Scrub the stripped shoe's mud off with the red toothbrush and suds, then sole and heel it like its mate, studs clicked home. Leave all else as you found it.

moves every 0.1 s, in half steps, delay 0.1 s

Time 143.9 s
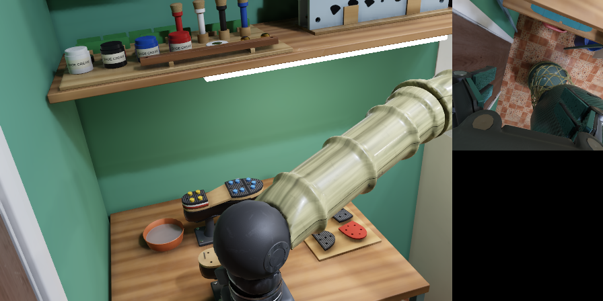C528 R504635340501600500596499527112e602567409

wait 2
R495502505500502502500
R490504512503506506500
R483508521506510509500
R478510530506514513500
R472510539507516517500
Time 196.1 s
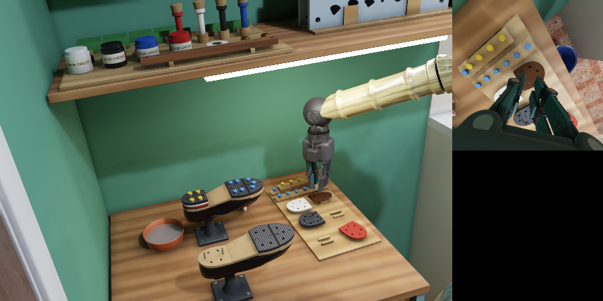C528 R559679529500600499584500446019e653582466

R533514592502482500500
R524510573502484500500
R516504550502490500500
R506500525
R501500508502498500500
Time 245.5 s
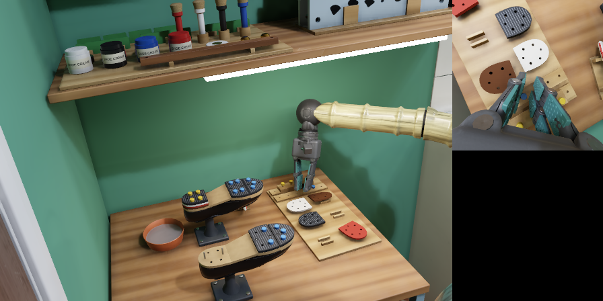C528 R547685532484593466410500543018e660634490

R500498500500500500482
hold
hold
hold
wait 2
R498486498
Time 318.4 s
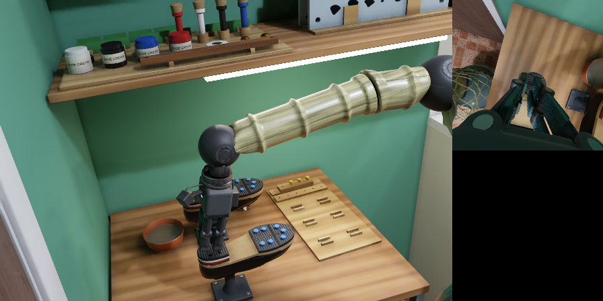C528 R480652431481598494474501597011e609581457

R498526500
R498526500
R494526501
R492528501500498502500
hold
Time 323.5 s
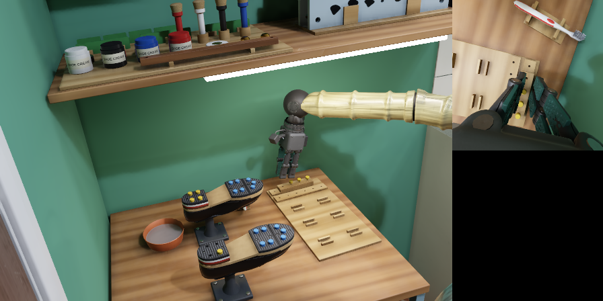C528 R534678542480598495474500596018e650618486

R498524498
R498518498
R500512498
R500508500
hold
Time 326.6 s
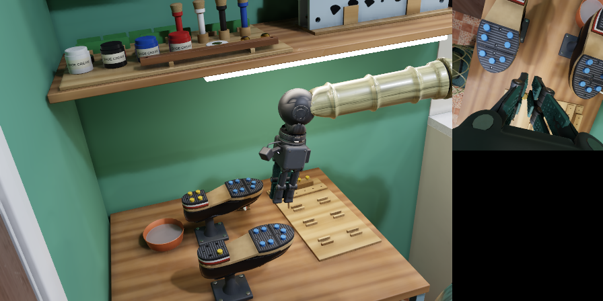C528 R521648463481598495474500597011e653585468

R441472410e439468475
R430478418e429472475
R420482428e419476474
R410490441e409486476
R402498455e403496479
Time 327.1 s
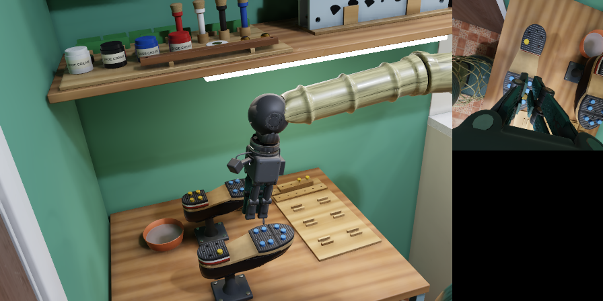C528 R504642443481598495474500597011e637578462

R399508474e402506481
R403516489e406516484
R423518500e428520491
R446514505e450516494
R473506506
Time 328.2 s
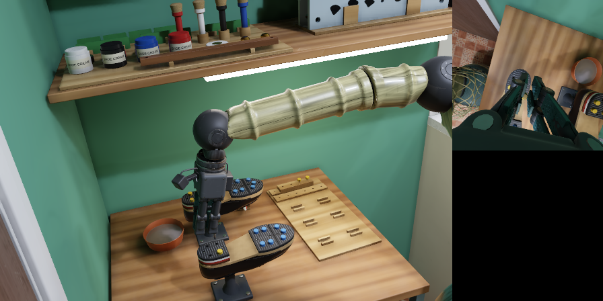C528 R477646439480598494474500596011e608582457

R502508500
R500512500
R500512500
R500512500
R500512500
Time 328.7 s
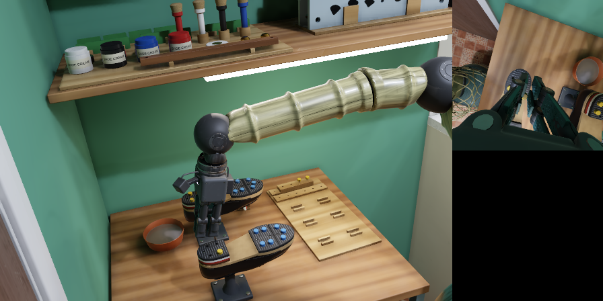C528 R477648439480598494474500596011e608582457

R500512500
R500512500
hold
hold
hold
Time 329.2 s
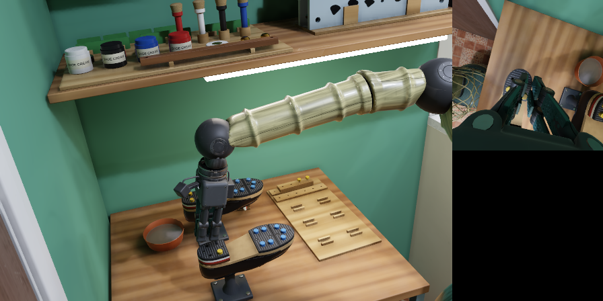C528 R477651439481598494474500597011e608583458

R498510500
R498520500
R498526500e497512509
R498524500e497512509
R498524500e497508507
R494526501e495508505
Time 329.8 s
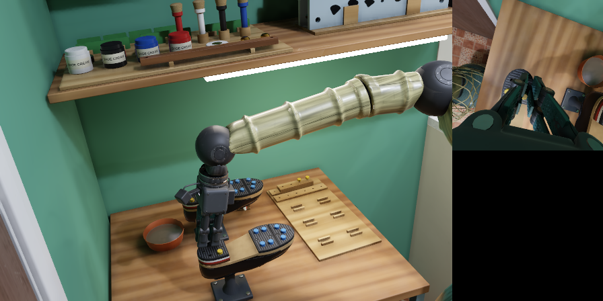C528 R477655438481598494474500597011e607584459

R494528501
hold
hold
hold
R496512501
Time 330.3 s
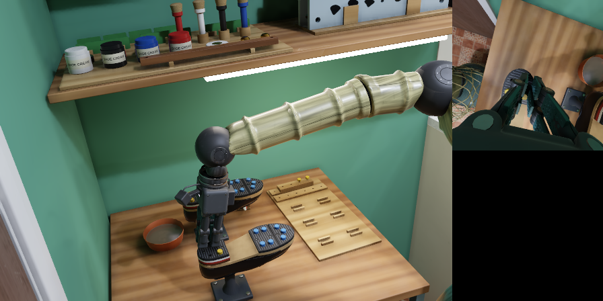C528 R478655438481598495474500597011e607584459

R498498500
R498496500
hold
hold
R498496500500500502510
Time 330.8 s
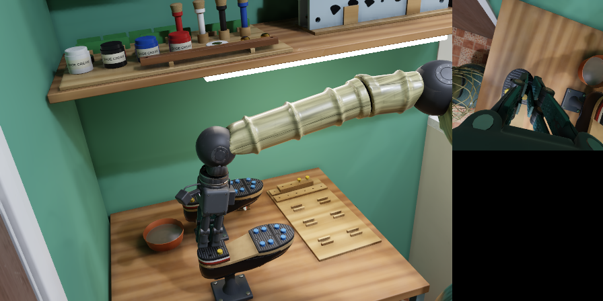C528 R478655438481598494474500597011e607584459

R498496500500500502507
hold
hold
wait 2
R502486502
R507476507
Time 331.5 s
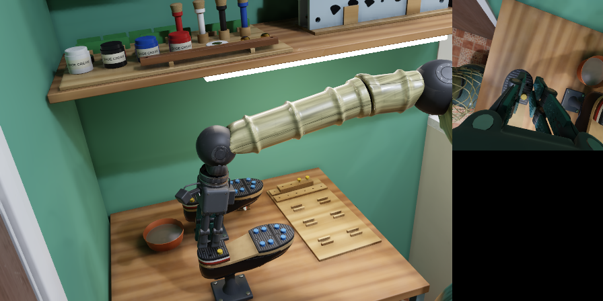C528 R477655439480598494474500597018e608584459

R526478522e528498510
R545488541e548504523
R564496561e566508530
R574502569e576510531
R576506573e578514530
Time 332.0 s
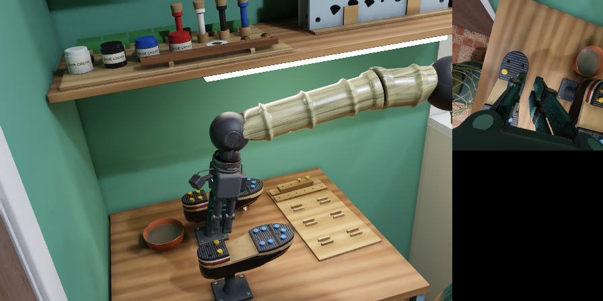C528 R487651447480598495474500597018e618584463

R577512575e577518528
R575516575e573520527
R573520576e569522526
R569522578e567524524
R567524578e562528521
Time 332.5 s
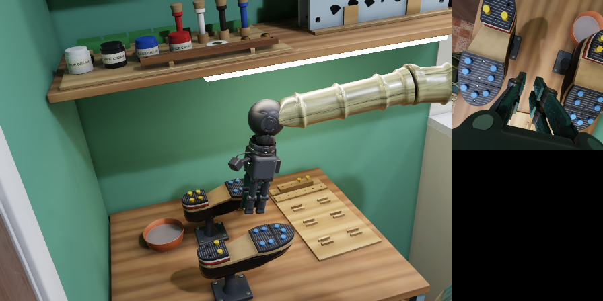C528 R507654468480598494474500597018e639589471

R565526579e560530519
R563530581e555530518
R560530584e549530516
R556530584e543532515
R552532587e537534516
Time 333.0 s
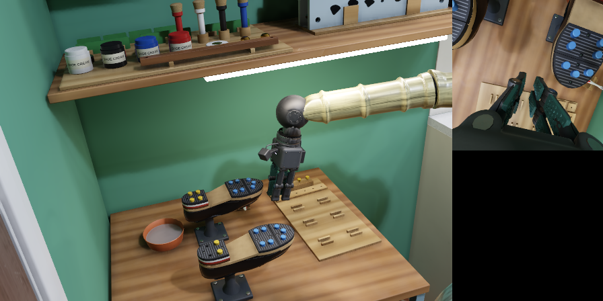C528 R527662493480598494474500597018e658599477

R549532589e531536515
R543534590e521536515
R537532593e512534514
R529530597e501534516
R524528599e492532515
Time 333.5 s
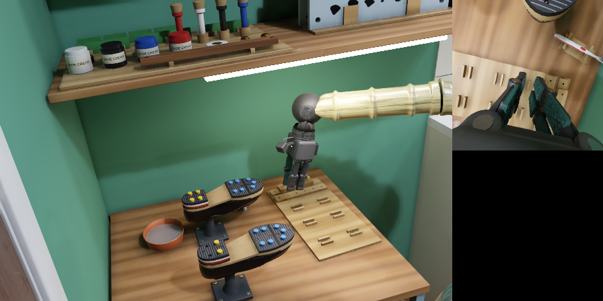C528 R539671518480598494474500596018e663609481

R514526599e480532515
R505520592e468534517
R499514573
R498508551
R496500527
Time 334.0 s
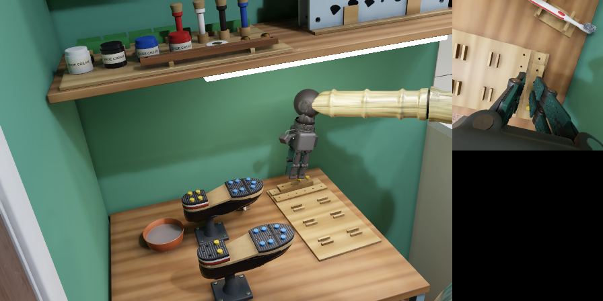C528 R541677542480598494474501596018e657617485

hold
hold
hold
R500510498
R500522498
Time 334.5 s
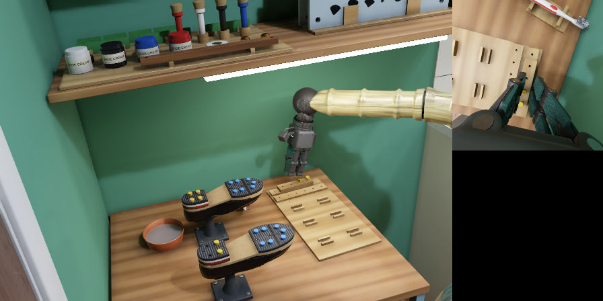C528 R541677544480598495474500597018e656617485

R500524498
R500520498
R500512498
R500508500
hold
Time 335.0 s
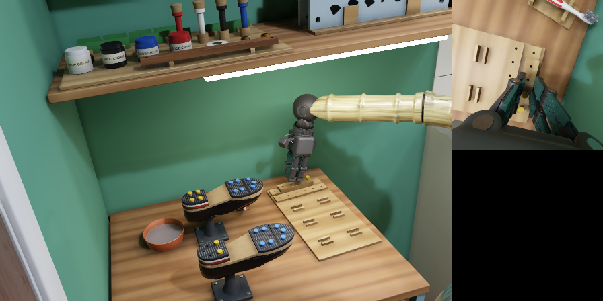C528 R541682544480598495474500597018e656619486

hold
R498498498500500500482
hold
R500500500
hold
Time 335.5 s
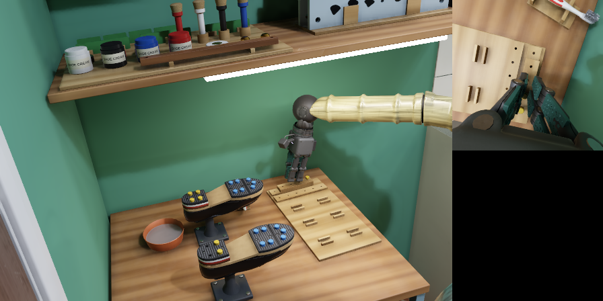C528 R541682544480598495474500597000e656618486

hold
hold
R498498498
R498494500500500500512e500504502
R500494500
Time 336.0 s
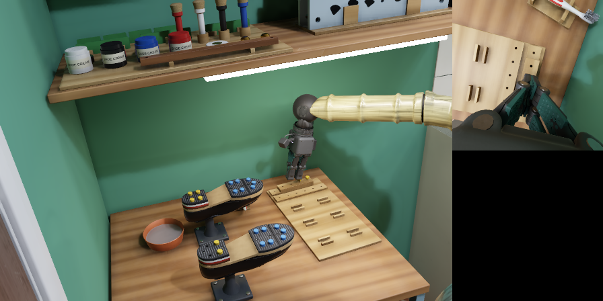C528 R541682544480598495474500597000e656619486

hold
hold
hold
hold
hold
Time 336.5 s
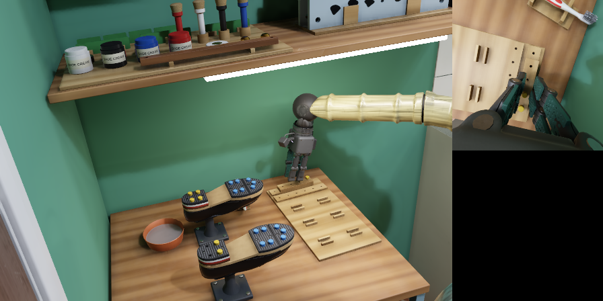C528 R541681544480598495474500597018e656619486

R498504500
R498508500
R500508500
R500504500
hold
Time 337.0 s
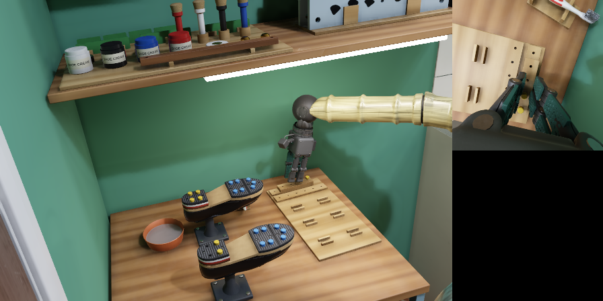C528 R541683544480598495474500597018e656619486

R500500500500500500482
hold
R500500498
hold
hold
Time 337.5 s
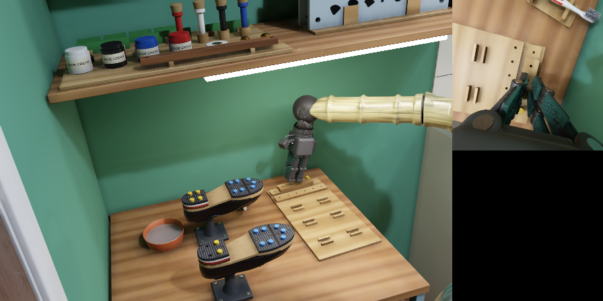C528 R541683544480598495474500597011e656619486

hold
R500480500
R500462498
R500460486
R501468469
R501468443e524474488
